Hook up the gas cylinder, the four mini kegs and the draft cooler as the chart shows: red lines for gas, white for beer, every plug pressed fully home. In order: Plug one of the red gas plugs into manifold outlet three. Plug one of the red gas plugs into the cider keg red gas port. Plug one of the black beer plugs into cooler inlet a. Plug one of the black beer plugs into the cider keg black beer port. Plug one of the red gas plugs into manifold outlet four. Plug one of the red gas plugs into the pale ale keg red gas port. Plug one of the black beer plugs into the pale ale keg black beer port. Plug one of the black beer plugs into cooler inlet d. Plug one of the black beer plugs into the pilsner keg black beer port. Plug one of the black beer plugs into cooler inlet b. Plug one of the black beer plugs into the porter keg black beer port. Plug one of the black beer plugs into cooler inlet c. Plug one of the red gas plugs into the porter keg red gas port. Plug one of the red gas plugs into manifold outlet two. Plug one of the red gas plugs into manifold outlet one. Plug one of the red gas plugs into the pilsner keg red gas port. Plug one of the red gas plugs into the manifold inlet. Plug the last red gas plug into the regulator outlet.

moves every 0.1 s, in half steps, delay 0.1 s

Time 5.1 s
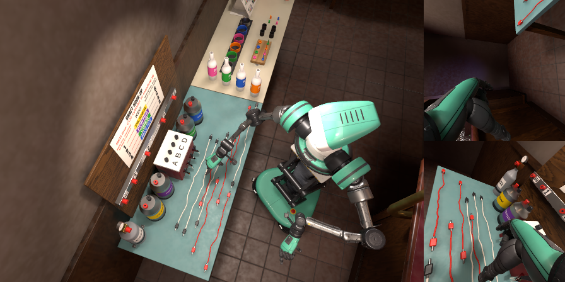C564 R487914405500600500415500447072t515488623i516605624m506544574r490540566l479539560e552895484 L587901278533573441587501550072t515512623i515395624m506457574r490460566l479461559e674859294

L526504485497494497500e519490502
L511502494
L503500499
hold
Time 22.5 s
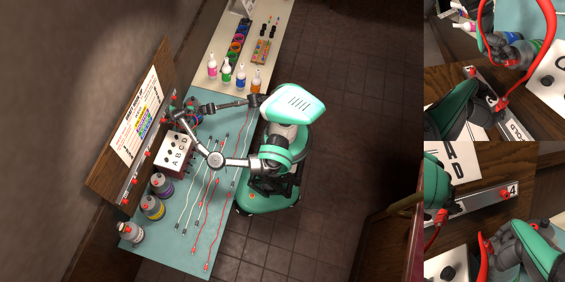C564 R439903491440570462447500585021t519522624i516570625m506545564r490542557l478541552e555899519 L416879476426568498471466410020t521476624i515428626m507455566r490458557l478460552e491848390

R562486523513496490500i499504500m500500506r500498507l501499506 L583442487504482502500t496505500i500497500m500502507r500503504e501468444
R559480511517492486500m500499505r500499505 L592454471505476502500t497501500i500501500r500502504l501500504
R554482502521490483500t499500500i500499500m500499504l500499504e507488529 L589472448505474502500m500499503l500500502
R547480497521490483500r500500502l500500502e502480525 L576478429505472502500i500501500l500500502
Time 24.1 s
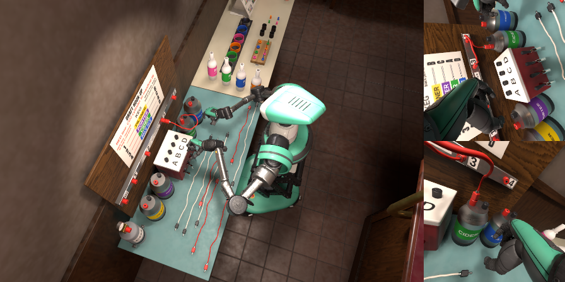C564 R478911490481598500426486566029t515516624i515577625m506544574r490540566l479539559e562897531 L455879412436565460538481409029t515484624i515423625m507456574r490460566l478461559e516848331

R536538494521490483500 L502572413504474502500
R534540493522490481500 L501572415505474502500
R533540495521492483500 L501574415505474502500
R533538495521492483500 L501572415505476504500
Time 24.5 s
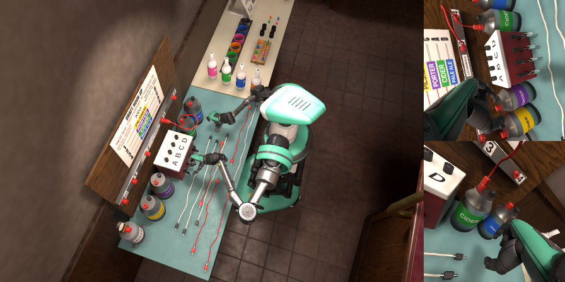C564 R486919489493599514421486559029t515516624i515577625m506544574r490540566l479539559e562896531 L455893395443566451554485417029t515484624i515423625m507456574r490460566l478461559e529849322

R535540496521492483500 L502572413505476504500
R533540495521490483500 L502572413505474504500
R533540495521490483500 L501574415505474502500
R533540495521492483500 L501572415505474502500
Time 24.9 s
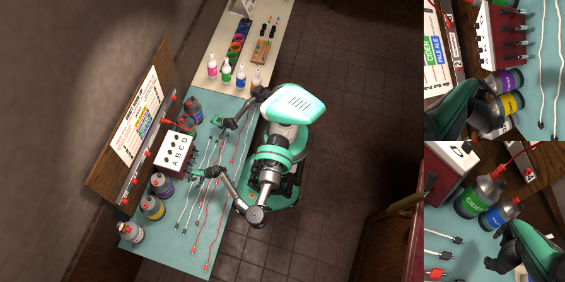C564 R493927489502596528416487552029t515516624i515577625m506544574r490540566l479539559e563897530 L456908377450566444568489427029t515484624i515423625m507456574r490460566l478461559e539848318

R535540496521492483500 L501572415505476502500
R536540494521492483500 L501572415505476504500
R533540495521490483500e524536471 L500572412505476504500e511508496
R533542495521490483500e551562450 L501572415505474504500
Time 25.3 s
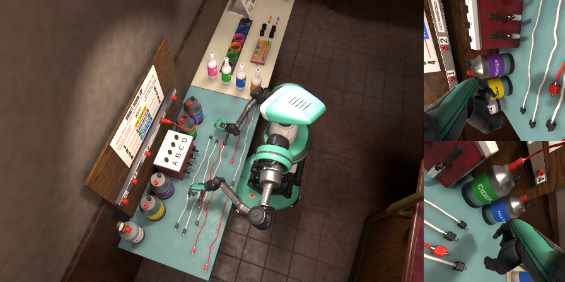C564 R500935489511590542411490545029t515516624i515577625m506544574r490540566l479539559e563899529 L457923359459567438580493440029t515484624i515423625m507456574r490460566l478461559e543848316

R535546496521492483500e552558451 L499570414505474502500
R532546497521492483500e533536465 L502572418505476502500
R525550498522492486500e515520476 L502576422505478502500
R519556497520492485500e504512482 L503578434505478504500
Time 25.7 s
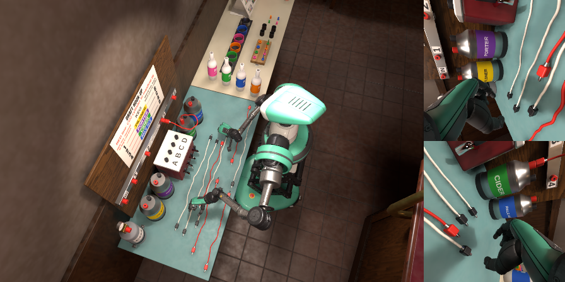C564 R507943488519581555408495538029t515516624i515577625m506544574r490540566l479539559e571909520 L457937342469569435589497455029t515484624i515423625m507456574r490460566l478461559e543849316

R510552498517492486500 L504574456504482502500
R505544498514494489500 L505566478504486502500
R503532499510496493500 L507550494502490501500
R503524499506498496500 L504534500502494501500
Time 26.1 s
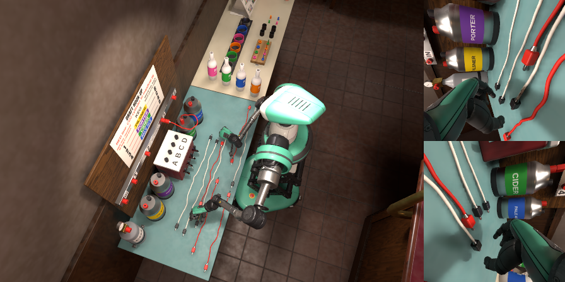C564 R509953488523572565406499534029t515516624i515577625m506544574r490540566l479539559e571910517 L458952334476571434594499465029t515484624i515423625m507456574r490460566l478461559e537853319

L504516500500496500500
hold
hold
L499498502
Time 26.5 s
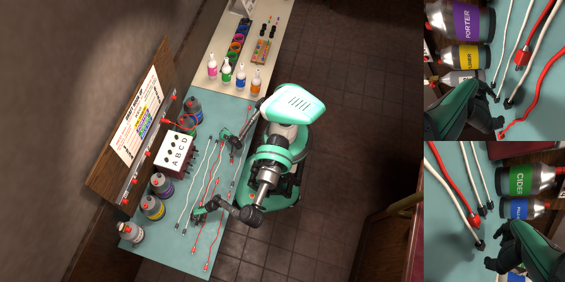C564 R509955488523571567406500533029t515516624i515577625m506544574r490540566l479539559e571911516 L459955334478571433595499468029t515484624i515423625m507456574r490460566l478461559e534855320

R500500500
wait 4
R502514501501498498500t499505500i500495500 L498514499t500496500i500505500
R503530503501496498500 L497530497502498501500
R503536503t500504500 L497536497t500496500i500505500
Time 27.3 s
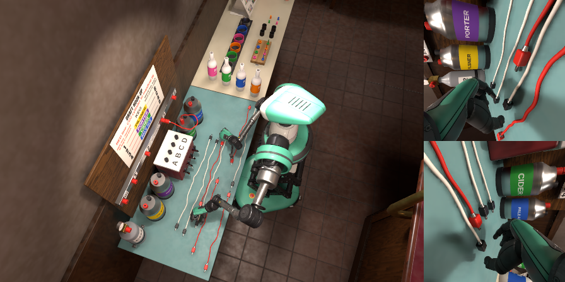C564 R509957488523570567405500533026t515518624i515575625m506544574r490540566l479539559e571911516 L459957334478571433595499468027t515482624i515425625m507456574r490460566l478461559e533856320

R501530503t500503500i500496500 L499530497t500497500i500505500
R503522499t500503500i500496500 L500520500t500497500i500505500
R503514499t500503500i500496500 L501514498t500497500i500505500
Rt500503500i500496500 Lt500497500i500505500
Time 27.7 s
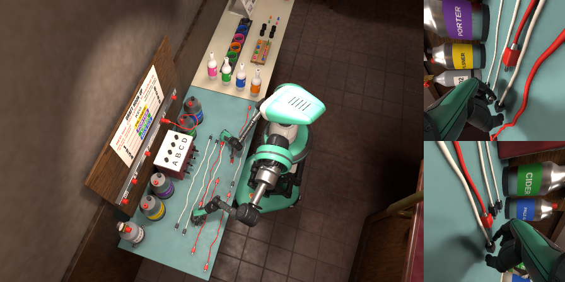C564 R510963489523570567405500532019t515522624i515570625m507544574r490540566l479539559e573912515 L458963333478571433595500469020t515478624i515431625m507456574r490460566l478461559e530859323

Rt500503500i500496500 Lt500497500i500505500
Rt500503500i500496500 Lt500497500i500505500
Rt500504500i500496500 Lt500496500i500505500
Ri500496500 Li500505500
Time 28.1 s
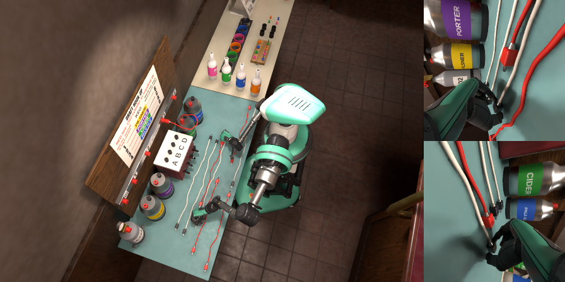C564 R510963489523570567405500532014t515526624i515566625m507544574r490540566l479539559e573912515 L458963333478571433595500469014t515475624i515437625m507456574r490460566l478461559e529859323

R500500500t500504500i500495500 Lt499496500i500505500
Rt500504500i500495500 Lt500496500i501505500
R500496500t500504500i501495500 L501496503t500495499i501506498
R500480496497502503500t501505499i501494498 L502480505504498502500t502481494i504520492m500500497r500500498l501500498
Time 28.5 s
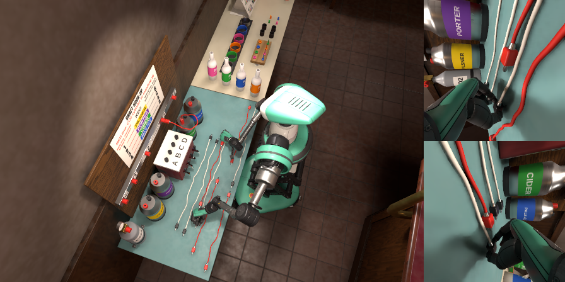C564 R510963489523570567405500532009t515529624i515562626m507544574r490540566l479539559e573912515 L458963333478571433595500469009t515472624i516440626m507456574r490460566l478461559e529859323

R497458492492504508500t502519493i504480492m500500498r500500498l500500498 L504460511508496501500t503468487i506531484r500500497
R494432493485508513500t504532486i506469484m500500497r500500497l501500497 L503432517517492501500t504464484i506534481m500500497l501499497
R489414500481510518500t504536483i506467482e497488523 L498412525525490502500t505464484i506535480m500500497r500500497
R484404512478514521500i506466482m500500497r500500497l501501497e498484530 L486400531531488503500m500500497r500500497l501500498
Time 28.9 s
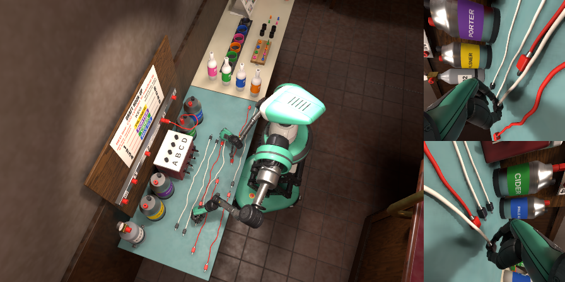C564 R509953487520576561406497535005t515531624i517560625m507544572r490540564l479539557e573912516 L459954336480576438596503472006t514470624i517442625m507456571r490460563l479460557e534856320

R479404523476514524500i506466481m500500497r500500497e501484531 L478398534533486504500m500500497l500500498
R476408529474516524500t506534484m500500497l500500498e504488530 L473398536536486503500m500500497r500500497l500500498
R475410531474516524500m500500497r500500497l500500498 L473400536536484503500
R478410530474516524500 L474400534538484504500t506465484m500500497r500499497l500499498
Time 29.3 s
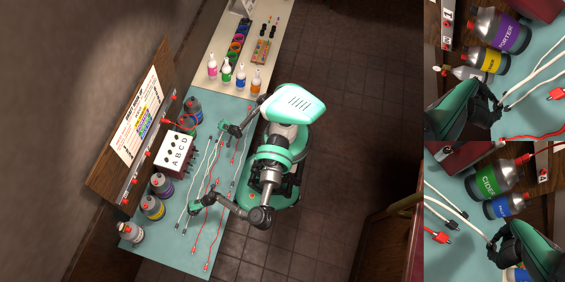C564 R504935491512588545412489546005t514532624i516560625m507544568r490540561l479540555e573909522 L454934344483588456598511483006t514470624i516442625m507456568r490460560l479460554e543849316

R478410530475516526500m500500497r500501497l500501498 L474400534537484506500
R478412530475514526500 L474400534537486506500t507465484m500500497l500499498
R478412530476514524500m500500497l500501498 L474402534536486503500
R478412530474516524500r499501498 L474404534536486503500m500499498r499499499l500499498e505504498
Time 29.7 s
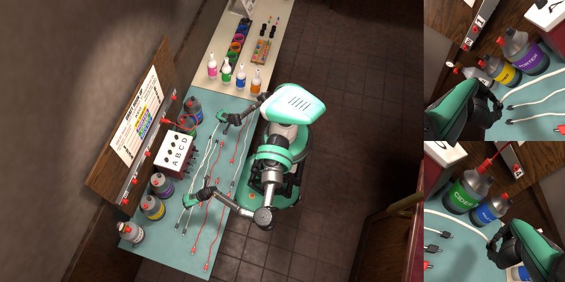C564 R499917496499596528420483557005t515532624i516560625m507544565r490541558l479541552e574907526 L449914352483596478599517497006t515470624i516442625m507456565r490459557l479459552e548846315

R478412530474516524500 L474408539538484504500
R478416530473516525500m500501499l500501499e487500490 L476416544537484506500
R477418527475514526500t506534484r500502499e483502484 L477430551535486505500m500500499r500498499
R472426523475514526500e480500482 L478444558535486505500
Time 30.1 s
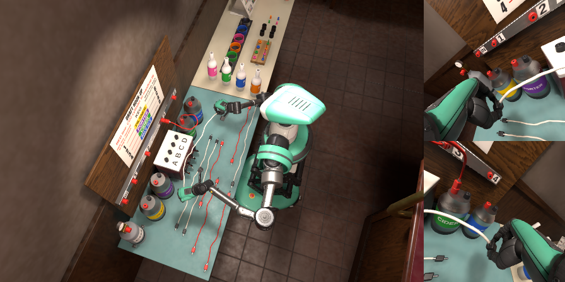C564 R494900501485598510430482569005t515532624i516560625m507544563r490542556l478542551e572906525 L444896361481598501597518513007t516470624i516442625m507455563r490458557l478458551e548847315

R468434518476514524500e475496482 L479458567538486504500
R459446513474516524500e476496480 L482474575538484504500
R454460506473516525500 L483488582537484506500
R444482493473516525500 L485504592535486505500
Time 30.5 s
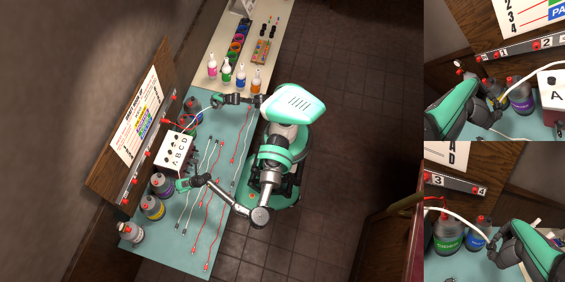C564 R486887504469595495440484578006t515532624i516560625m507545563r490543556l478542551e567906521 L440889375477595523595516527007t516470624i516442625m507455563r490457556l478458551e542847317

R437502485475516526500 L485516598535486505500
R426518480475514526500e495504487 L482522599537486506500
R420528482475514526500e496500498 L477524595537486506500
R416532493475514526500e493492510 L461526583536486503500
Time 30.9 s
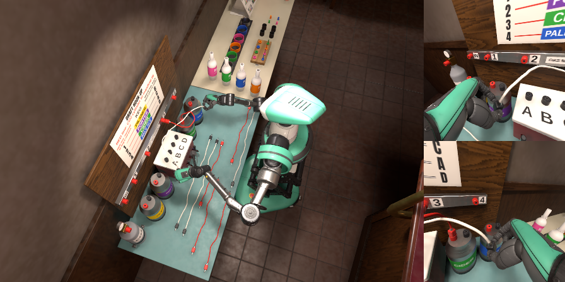C564 R472888500452586483451490587006t515532624i516560625m507545563r490543556l478542551e564907516 L436892395471585544591510540007t516470624i516442625m507455563r490457556l478458551e532849321

R417530505476514524500e493496501 L445526570533486504500
R425524515478512521500e492492503 L439524549529488504500
R436518520481510518500e491488511 L442520531523490503500
R454512519487508514500e493488515 L453512516516494503500
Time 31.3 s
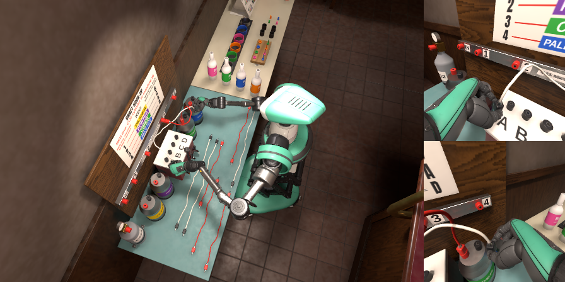C564 R455893501438574475460498592006t515532624i516560625m507545563r490543556l478542551e562906516 L425897409465574558587502549007t517470624i516442625m507455563r490457556l478458551e520852328

R470508513493506510500t507534484e495494506 L467508509510496502500
R486504507 L485502504506498501500
L496500500
hold
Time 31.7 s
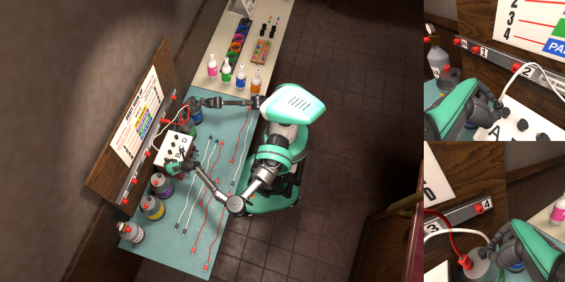C564 R449895504433569474464500593006t515532624i516560625m507545563r490543556l478542551e561904518 L419898411463569562586499552007t517470624i516442625m507455563r490457556l478458551e516854332

hold
hold
R487500494497500501500 L492500512498498504500
R473502488 L483500523498498505500
R461504485497500503500e474482495 L476504533497500507500
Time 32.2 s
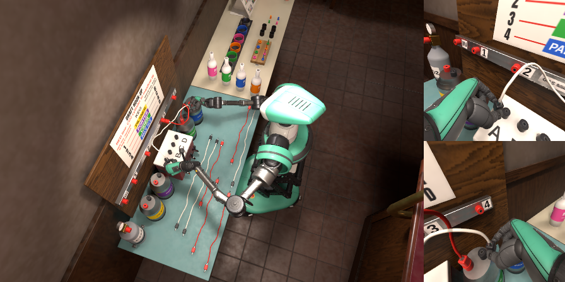C564 R449895503433569474464500593006t516532624i516560625m507545563r490543556l478542551e561904518 L419898411462569562585500552007t517470624i516442625m507455563r490457556l478458551e515854333

R459506484e473476507 L475508532497500507500
R465510489e477478512 L481510529499500508500t503465484
R477512492499500502500e486486507 L487512520
R489510495e496494505 L493512510
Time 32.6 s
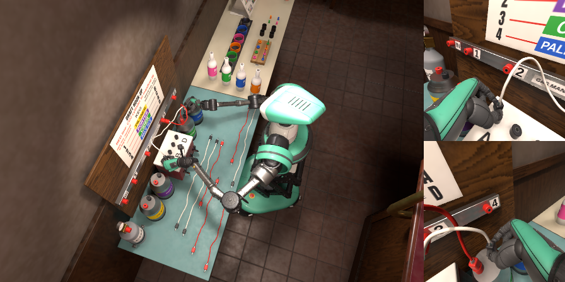C564 R441896500432568473464501593006t516532624i516560625m507545563r490543556l478542551e555900518 L414900418459568560585505552007t517470624i516442625m507455563r490457556l478458551e510856338

R497510497 L498512504499500502500
R501514498 L503514499
R500516500 L501514498
R500518500 L500518500
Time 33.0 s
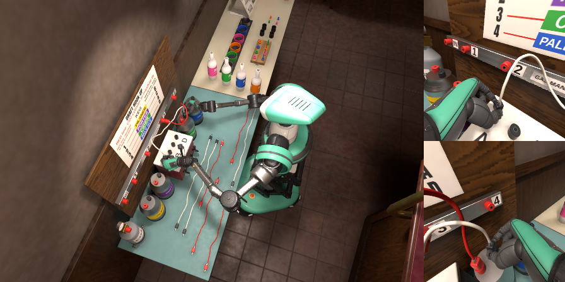C564 R440899500431567473464501593006t516532624i516560625m507545563r490543556l478542551e555900518 L413902419458568560585507552007t517470624i516442625m507455563r490457556l478458551e509858339

R502518501 L500518500
R501514498 L500516500e496496505
Le497494503
hold
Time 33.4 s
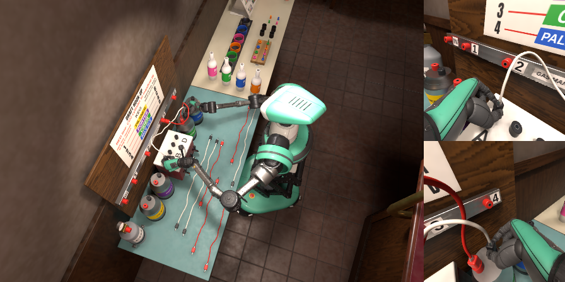C564 R440901500431567473464500593006t517532624i517560625m507545563r490543556l478542551e556901518 L414905419458568561585507552007t518470624i516442625m507455563r490457556l478458551e509858340

hold
L498504499
L498504499t500465484
L498510499
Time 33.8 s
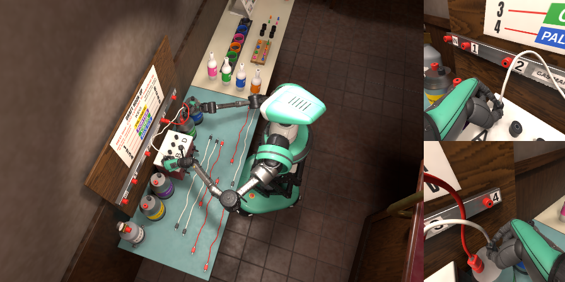C564 R440901500431567473464500593006t516532624i517560625m507545563r490543556l478542551e556901518 L413905419458568561585506552007t518470624i516442625m507455563r490457556l478458551e509858340

L496518498
L496526498
L496532498
R496508498 L495538498
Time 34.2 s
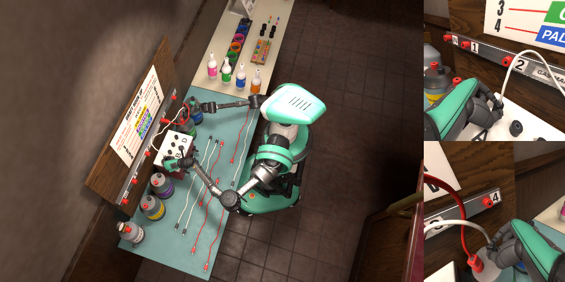C564 R440901500431567473464500593006t516532624i517560625m507545563r490543556l478542551e556901518 L413906419458567561585507552007t518470624i516442625m507455563r490457556l478458551e509858340

R496518498 L495538498
R496528498 L495534498t501464484
R496536500
R496540500
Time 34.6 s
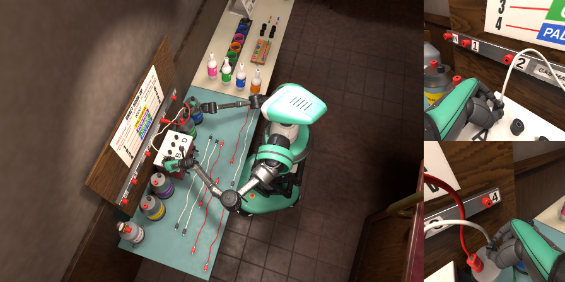C564 R440902500430566473464500593006t518532624i517560625m507545563r490543556l478542551e557901518 L413908419457566561585507552007t520470624i516443625m507455563r490457556l478458551e509859340

R495542498
R495538498t500534484
hold
hold
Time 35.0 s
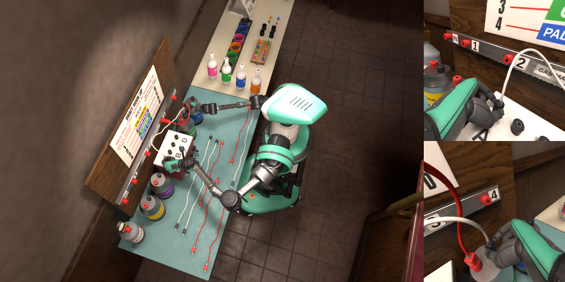C564 R440904500429565473464499593006t521532624i517559625m507545563r490543556l478542551e558902518 L414908419457566561585508552007t520470624i516443625m507455563r490457556l478458551e509859340

R495516498t499518494i502482493 L496516500t499481494i503519492
R495502496t501500500i500499500 L496502500t499500500i500501500
R495500496t500499500i500501500 L496500500t500501500i500499500
Rt501499500i500501500 L497500501t501501500i500498500
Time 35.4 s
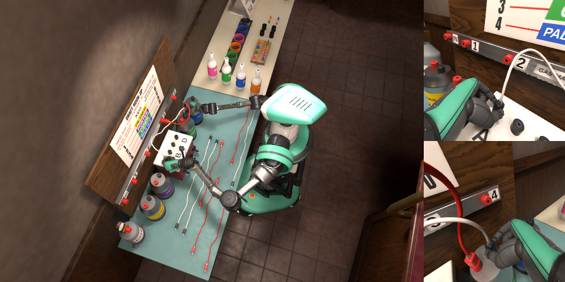C564 R440904500430567473464500593007t520531624i517560625m507545563r490543556l478542551e558902517 L413907419458567561585507552008t519472624i516442625m507455563r490457556l478458551e509859340

Rt500498500i500501500 Lt501500500i500498500
R503498499t500497500i500502500 L501498498t500501500i500497500
R519498506t498492500i500508500m500499504r500498504l500498503 L510498483498500499500t498506500i499490500m500501504r500502504l500501503
R541496516501498498500t497488500i499516499m500498507l500499503e529506528 L524496465496502498500t496513499i499485500r500501503
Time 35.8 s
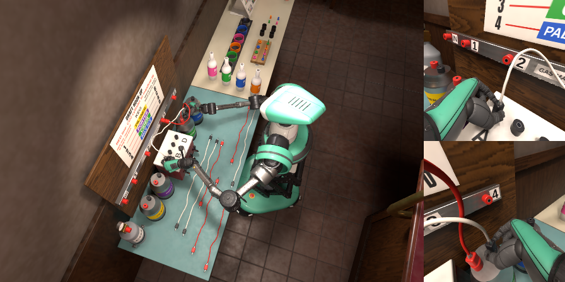C564 R440904500431567473464501593011t521528624i517564626m507545563r490543556l478542551e557902517 L413908419458568560585507552012t520474625i516440625m507455563r490457556l478458551e509859340

R570488520507496494500t496490500m500498508r500498507l501498506e543508541 L544488445490504498500i500485500m500501508r500502507l501502506
R589478518514494489500t496494500i498508500m499500506l501500504e548504545 L563480438482506496500t497506500i500491500r500500504l500501503
R598478506520490480500i499501500m499501504r500500503l500500503e542500543 L578476443473510497500t498500500i500496500m499500506r500500504
R596482495524486476500m500501503r500500502l500500502e531492538 L584476459468514494500m499500504r500500502l500500502
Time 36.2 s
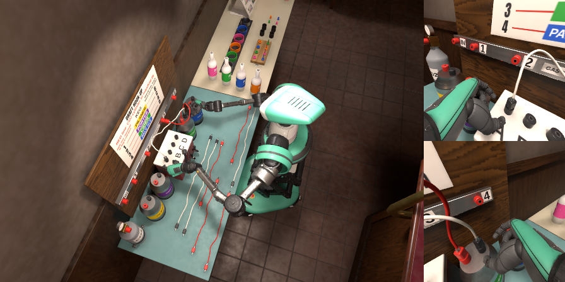C564 R452902503434571474462498592028t517517624i516579625m507543571r490541562l478540556e565903524 L421906409460572556586509550031t516486624i515424625m507456570r490459562l478460556e516856332

R592504484527484473500i500499500m500500502r500500502e527494532 L588486484463514494500r500500502
R587526482528484471500r500500502 L589496507461514494500r500500502
R583546495528484471500r500500502l500500501 L591508527459514493500r500500502l500500502
R579552514528484471500 L590512538460514491500r500501501
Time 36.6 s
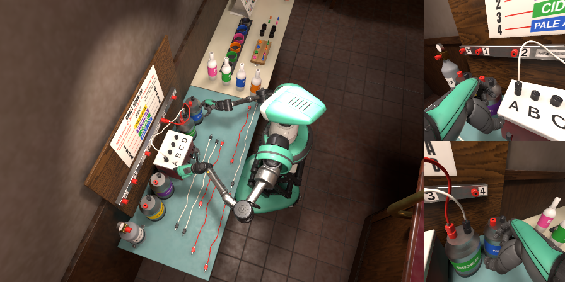C564 R471903501450585482452489587029t515517624i515578625m506543574r490541565l478540558e571903531 L439903404467585541591517539030t515484624i515423625m506456574r490459564l478460558e525852325

R578554531528484471500 L590518544462516492500r500501501
R578550541528484471500l501499501 L587522545462516492500l501500501
R576548549527484473500e561470554 L584528548461514494500
R575548553527484473500 L582532552461514494500e439512554
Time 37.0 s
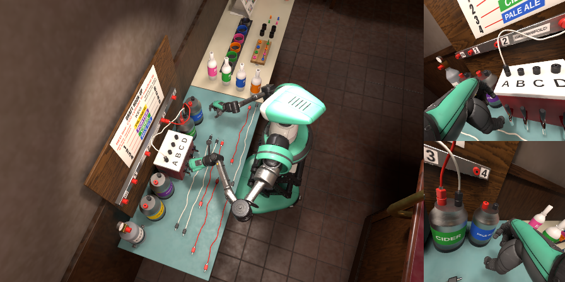C564 R488913506468595496440483578029t515517624i515577625m506543574r490541566l478540559e582901538 L457906411474595520595521524030t515484624i515423625m506456574r490460566l478460559e521853327

R573548557527484473500 L581540554461514494500
R573548557528484471500 L579544553459514493500
R573546557527484473500 L577552552459514493500
R572546554527484473500 L576556551461514494500
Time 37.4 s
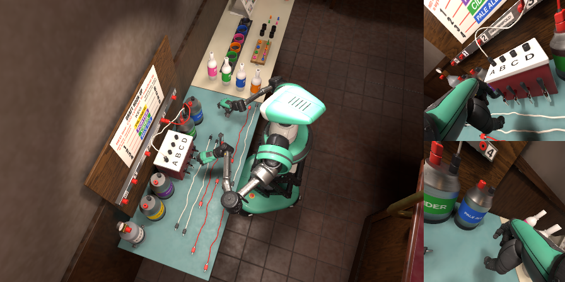C564 R504923518486598512428481567029t515517624i515577625m506543574r490541566l479539560e595893548 L473914420479598496597521509030t515484624i515423625m506456574r490460566l479460560e509857340

R572546554527484473500 L574562550463514494500
R572546554529484474500 L573566548461514494500e459546615
R574548555529486474500 L569570546461514494500e470546620
R576548556527486473500 L568572548461514494500e473522635
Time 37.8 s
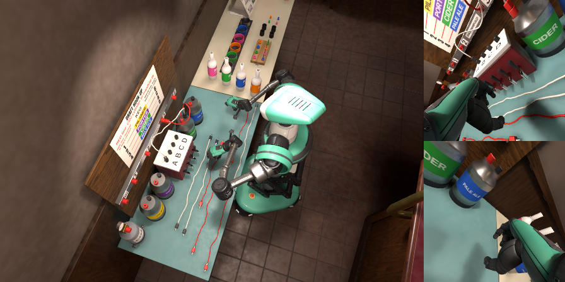C564 R519932530501595531418484555029t515517624i515577625m506543574r490541566l479539560e606884555 L488926429481594473598518494030t515484624i515423625m506456574r490460566l479460560e498866361

R575550558527486473500 L567574547463514494500e479498650
R575550558527484473500 L563568546463514494500e491486658
R578554550527484473500 L566570538463512494500e510502645
R578554541527486475500 L568570530466512493500e527520626
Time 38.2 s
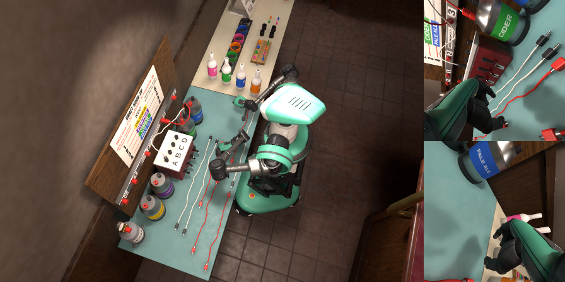C564 R534942542514586549410490543029t515517624i515577625m506543574r490541566l479539560e613874558 L502940437481585450597511480030t515484624i515423625m506456574r490460566l479460560e494868390

R570550520522488479500 L564562513472510494500e532526595
R558546502518490484500 L555550500478508495500e528524565
R543534493514494489500 L542534495485506495500e520520538
R527524493510496491500 L528522495491504496500e515514520
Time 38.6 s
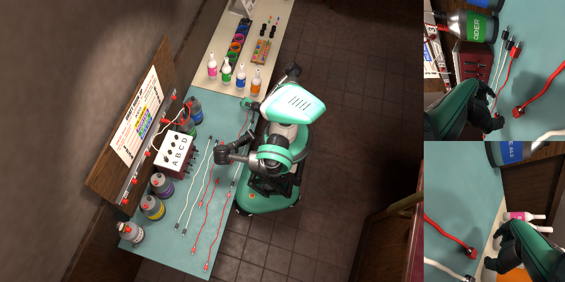C564 R549951548521574564406498534029t515517624i515577625m506543574r490541566l479539560e617873558 L514952440479573435596502472030t515484624i515423625m506456574r490460566l479460560e500872411

R515512496 L515510496497502497500e506506507
L505504498
hold
R498498499
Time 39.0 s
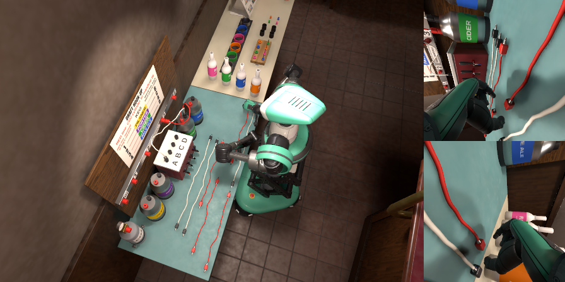C564 R553955547523570568405500532029t515517624i515577625m506543574r490541566l479539560e618875557 L518955439479571432595499470030t515484624i515423625m506456574r490460566l479460560e501874413

hold
hold
hold
L501500498
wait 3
R500514500500502500500t500505500i500496500 L501516498500502500500t500495500i500505500
R502528501 L502532496500504500500
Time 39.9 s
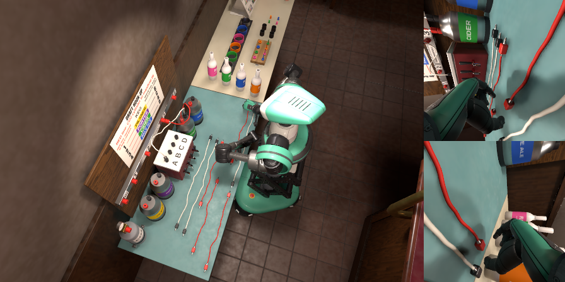C564 R553955547523570567405500532029t515517624i515577625m506543574r490541566l479539560e617875557 L518955439479571433595499470030t515484624i515423625m506456574r490460566l479460560e501874413

R502536501i500496500 L502536496500506500500i500505500
R500530500t500504500i500496500 L503530499t500497500i500505500
R500520500i500496500 L501522498t500497500i500505500
R501512498t500503500i500496500 L500514500t500497500i500505500
